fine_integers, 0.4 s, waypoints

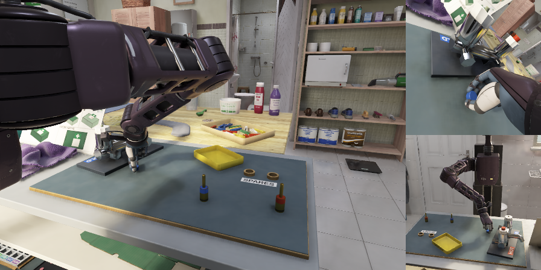R 520 21 827, -1 3 -100, 86 50 1, 14, tips 12 25 104, 21 49 104, 5 55 106, -8 36 47, -18 35 42. Base. Camera -114 -383 1155, 92 26 -30, 27 -96 -1
52049,2104,82713,-15528,-27042,-330,1423,1151,2538,10377,2053,4938,10449,474,5503,10588,-816,3610,4689,-1819,3490,4250,0,0,0

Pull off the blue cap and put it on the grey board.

52005,2085,82351,-15539,-27039,-340,3297,1250,1814,10478,2068,6413,10537,556,6366,10505,-816,3510,4989,-1819,3390,4550,-7,1,1
